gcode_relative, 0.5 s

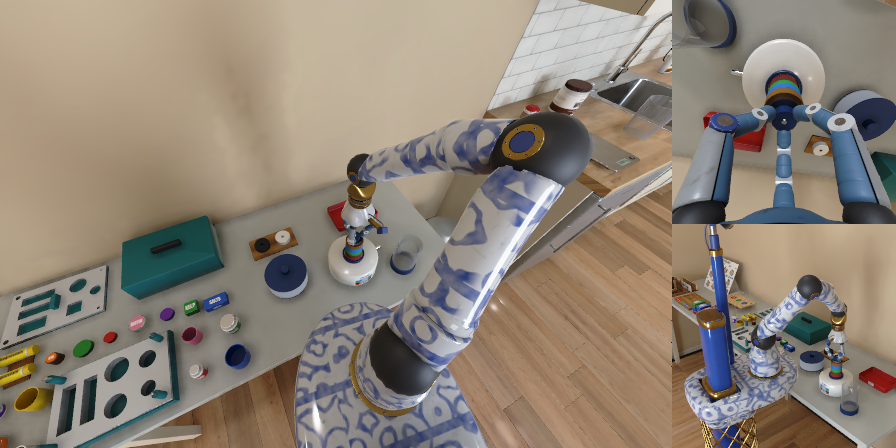R 422 -56 192, 0 1 -100, 12 99 1, 24, tips 0 -19 146, 17 10 147, -17 10 146. Base. Head -17 53. Camera 12 129 830, 58 -17 -80, -29 -96 0

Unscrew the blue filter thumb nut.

G91 G1 X0.2 Y0.1 Z0.5 A-0.3 B-0.2 C56.2 S9.0
